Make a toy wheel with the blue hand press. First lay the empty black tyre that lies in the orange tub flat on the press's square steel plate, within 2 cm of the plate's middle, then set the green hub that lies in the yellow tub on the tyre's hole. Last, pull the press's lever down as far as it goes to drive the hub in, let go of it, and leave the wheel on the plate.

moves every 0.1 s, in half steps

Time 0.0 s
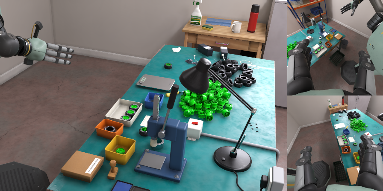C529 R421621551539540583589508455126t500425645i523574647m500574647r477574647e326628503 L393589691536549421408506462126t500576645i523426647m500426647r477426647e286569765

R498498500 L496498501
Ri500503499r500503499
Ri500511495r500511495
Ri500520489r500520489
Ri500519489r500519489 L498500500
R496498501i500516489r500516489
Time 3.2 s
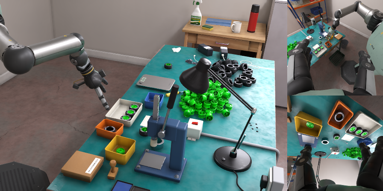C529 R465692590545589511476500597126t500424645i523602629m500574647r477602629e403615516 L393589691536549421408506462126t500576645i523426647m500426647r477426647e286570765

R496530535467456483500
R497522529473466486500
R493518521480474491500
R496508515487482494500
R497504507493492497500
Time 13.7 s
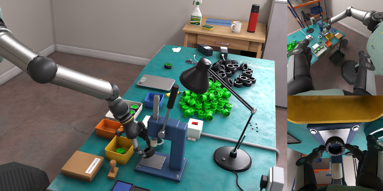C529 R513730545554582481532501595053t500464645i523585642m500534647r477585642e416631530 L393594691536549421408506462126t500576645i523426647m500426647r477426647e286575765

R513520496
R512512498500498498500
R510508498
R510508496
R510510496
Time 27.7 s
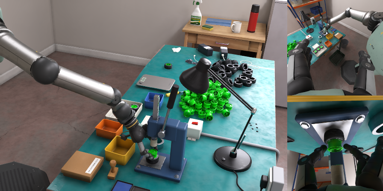C529 R520731543559579483531497595045t500468645i523602629m500530646r477602629e418633532 L393594691536549421408506462126t500576645i523426647m500426647r477426647e286575765

hold
R490494504t500496500m500503500
R479490508t500495500m500505500
R465482510500500498500t500495500
R453472510
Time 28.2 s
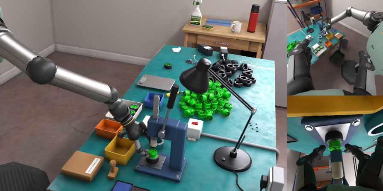C529 R517729545560579483531497595052t500465645i523602629m500534646r477602629e415631529 L394594691536549421408506462126t500576645i523426647m500426647r477426647e286575765

R445456509499500496500
R442440507497500492500
R450424504496500490500
R462414500496500490500
R477406494494500491500
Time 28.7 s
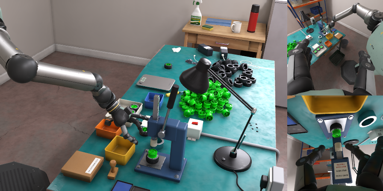C529 R503710546566573481531497595054t500463645i523602629m500535646r477602629e403624516 L393594691536549421408506462126t500576645i523426647m500426647r477426647e286575765

R488402490494500491500
R494400489494502491500
R496398488494502491500
R496398488496500490500
R496396488496500490500
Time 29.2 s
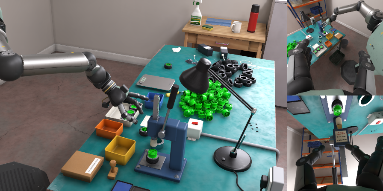C529 R502682542572566478531498595054t500463645i523602629m500535646r477602629e394619510 L393594691536549421408506462126t500576645i523426647m500426647r477426647e286575765

R496398487494500491500
R498398488494502491500
R508406487497502492500
R523418482497500492500
R543432477497500494500
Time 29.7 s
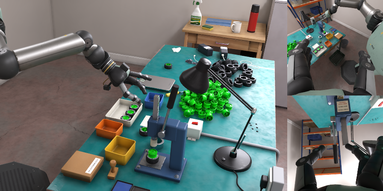C529 R506657538577560476531499595054t500463645i523602629m500535646r477602629e391617509 L393594691536549421408506462126t500576645i523426647m500426647r477426647e286575765

R557446474497500496500
R563452475497500496500
R559458476
R542468483
R523478490499502496500
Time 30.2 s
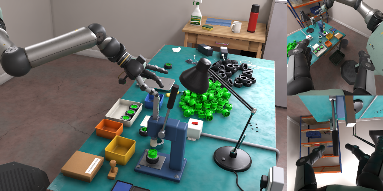C529 R521647532577558475531500595054t500463645i523602629m500535646r477602629e400617514 L394594691536550421408506462126t500576645i523426647m500426647r477426647e286575765

R509486494
R500494500
hold
hold
R515502495t500502500m500499500
R537506488t500505500m500495500
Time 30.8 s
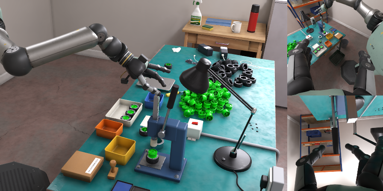C529 R524647531578557474531500595054t500463645i523602629m500535646r477602629e401617515 L393594691536549421408506462126t500576645i523426647m500426647r477426647e286575765

R554510485
R560512484t500505500m500495500
R548508486t500505500m500495500
R529504491t500505500m500495500
R515500493t500505500m500495500
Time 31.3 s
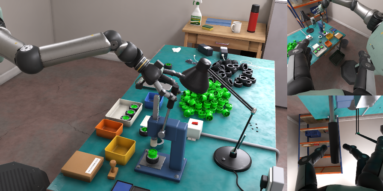C529 R537650527578557474531500595040t500470645i523602629m500528646r477602629e409617522 L394594691536550421408506462126t500576645i523426647m500426647r477426647e286575765

R511498494t500505500m500495500
R510498496t500505500m500495500
R508498499t500505500m500496500
Rt500505500m500496500
Rt500505500m500496500
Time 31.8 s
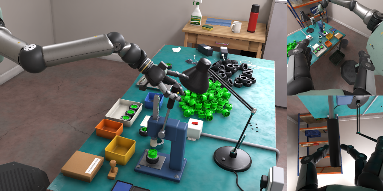C529 R540650526578557474531500595028t500476645i523602629m500522646r477602629e411618524 L393594691536549421408506462126t500576645i523426647m500426647r477426647e286575765

R496496501t500505500m500496500
Rt500505500m500496500
Rt500505500m500496500
R488494504t500505500m500496500
R475492508t500505500m500496500
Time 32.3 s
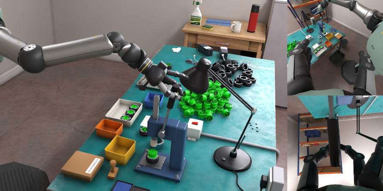C529 R540650526578557474531500595014t500484645i523602629m500515646r477602629e411617523 L393594691536549421408506462126t500576645i523426647m500426647r477426647e286575765

R452488516t500504500m500496500
R429486524t500501500m500499500
R413490528t500509496i500497503m500488495r500498502
R408498531t500517492i500495504m500476488r500495504
R408508531t500518491i500494505m500475487r500494505
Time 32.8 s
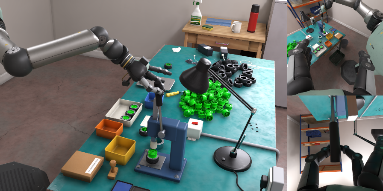C529 R521649532578557474531500595000t500490643i523600631m500505643r477600631e399617514 L393594691536550421408506462126t500576645i523426647m500426647r477426647e286575765

R411518529t500507497i500494505m500492496r500494505
R415528528t500505499i500494505m500496499r500494505
R417538528500500500500t500504499i500493505m500497499r500493505
R425544524498500498500i500493504m500497499r500493504
R435546521497500496500t500499501i500509492m500503502r500509492
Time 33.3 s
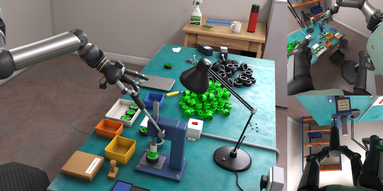C529 R499658539579556474531500595000t500491644i523590639m500505644r477590639e387616507 L393594691536550421408506462126t500576645i523426647m500426647r477426647e286575765

R446546517499500494500t500502499i500508494m500498500r500508494
R454546516499498492500i500502499m500498500r500502499e469504487
R460546515497498492500t500502499r500497502e474506490
R461550512497500494500i500496503m500498500r500496503
R467548511499500492500i500496503r500496503
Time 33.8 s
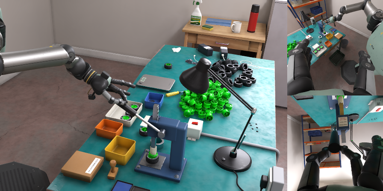C529 R488670543583549473531500595000t500490644i523594636m500506645r477594635e379616503 L393594691536549421408506462126t500576645i523426647m500426647r477426647e286575765

R469554511497498494500t500501500
R475550510497498494500i500499501m500500499r500499501
R479550508499500492500i500501499m500501500r500501499
R481550505499500492500t500501500i500503498r500503498
R485546505497500494500t500501500i500504497m500501501r500504498
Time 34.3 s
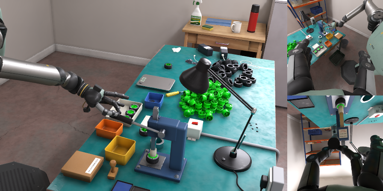C529 R481685545585544472531500595000t500490644i523593637m500507646r477593636e379615503 L393594691536549421408506462126t500576645i523426647m500426647r477426647e286575765

R490538504497500494500t500499500i500504497m500501500r500504497
R490538502t500501500
R492536499498498498500t500501500i500503498m500499500r500502498
R496532501r500503498
R496528501t500503499m500495498r500501499
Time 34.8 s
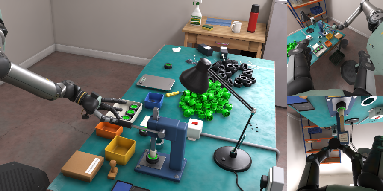C529 R480691546587540471532500595006t500488645i523599633m500512647r477598633e385617505 L393594692536549421408506462126t500576645i523426647m500426647r477426647e286575765

Rt500503499m500495498
Rt500503499i500501499
hold
Rt500503499m500493498r500500501
Rt500504499i500498501r500499501
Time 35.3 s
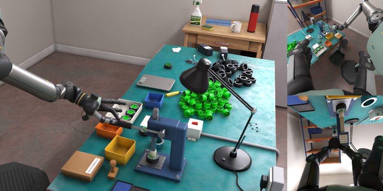C529 R479692546587540471532500595007t500488645i523599632m500512647r477598633e385618506 L393594692536549421408506462126t500576645i523426647m500426647r477426647e286575765

R500512500t500502499i500498501m500496499
R500506500t500501500i500501500m500499500r500499500
R502498500t500499500m500501500r500501499
R504486499501500504500
R506472499503500504500t500499500m500502500
